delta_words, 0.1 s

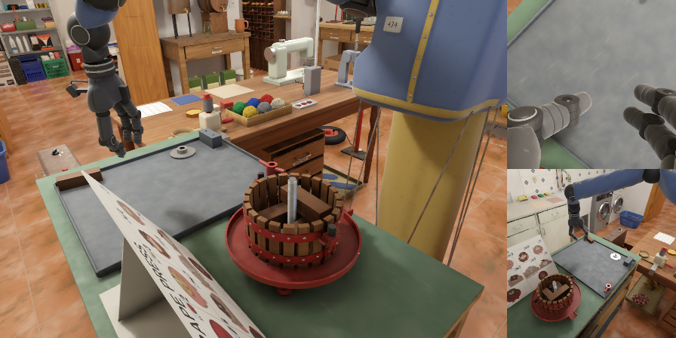R -330 334 726, -2 100 9, 12 -9 99, 43, tips 0 -12 177, 15 58 178, -15 50 179. Base. Camera 520, -2 49 87, 100 4 0

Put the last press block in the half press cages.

R left 57 down 8 away 26 ccw 5 tipleft 1i500500500m500500500 B500500500
